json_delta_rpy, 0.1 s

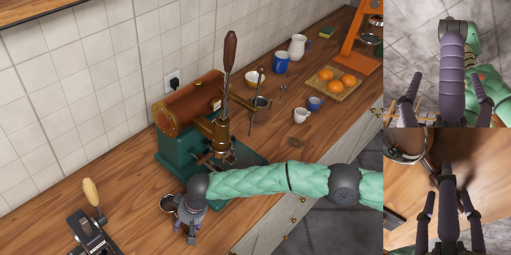R 718 -383 21, 19 -7 -98, -83 -54 -12, 54. L 571 -16 215, 0 0 -100, 0 -100 0, 102. Camera 690 138 995, 1 -71 -71, -100 -2 0

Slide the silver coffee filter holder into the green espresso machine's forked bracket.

{"right": {"position": {"x": 0.3, "y": 0.0, "z": -0.5}, "rotation": {"roll": 0.0, "pitch": -0.2, "yaw": 0.0}, "grip": 0.14}}
